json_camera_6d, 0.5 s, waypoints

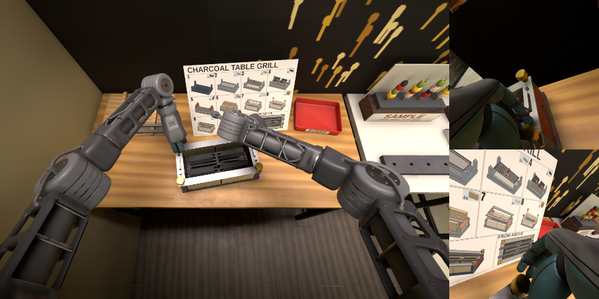R 95 -63 790, 3 39 92, 76 -61 23, 36, tips 15 21 124, 24 73 126, 6 72 125, -10 41 66. L -176 -18 769, 1 43 90, -40 -83 40, 20, tips 20 -29 125, 24 -65 126, 5 -62 125, -10 -43 56. Base. Head 1 66. Camera 825, 0 -41 -91
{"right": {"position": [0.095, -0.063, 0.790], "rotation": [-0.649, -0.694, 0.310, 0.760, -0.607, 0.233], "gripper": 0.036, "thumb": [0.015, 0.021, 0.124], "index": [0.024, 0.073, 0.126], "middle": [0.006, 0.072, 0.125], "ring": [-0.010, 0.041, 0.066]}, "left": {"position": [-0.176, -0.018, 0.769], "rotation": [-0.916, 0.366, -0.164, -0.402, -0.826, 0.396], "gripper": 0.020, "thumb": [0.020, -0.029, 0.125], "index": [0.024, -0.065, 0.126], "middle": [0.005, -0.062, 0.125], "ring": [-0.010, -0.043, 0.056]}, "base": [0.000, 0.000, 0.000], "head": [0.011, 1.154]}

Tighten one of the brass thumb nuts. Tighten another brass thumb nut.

{"right": {"position": [0.095, -0.063, 0.790], "rotation": [-0.651, -0.693, 0.311, 0.759, -0.605, 0.241], "gripper": 0.036, "thumb": [0.015, 0.021, 0.124], "index": [0.024, 0.072, 0.126], "middle": [0.007, 0.074, 0.124], "ring": [-0.010, 0.041, 0.066]}, "left": {"position": [-0.177, -0.016, 0.770], "rotation": [-0.763, 0.589, -0.265, -0.646, -0.687, 0.334], "gripper": 0.037, "thumb": [0.015, -0.020, 0.125], "index": [0.023, -0.072, 0.126], "middle": [0.006, -0.072, 0.125], "ring": [-0.010, -0.040, 0.063]}, "base": [0.000, 0.000, 0.000], "head": [0.013, 1.154]}
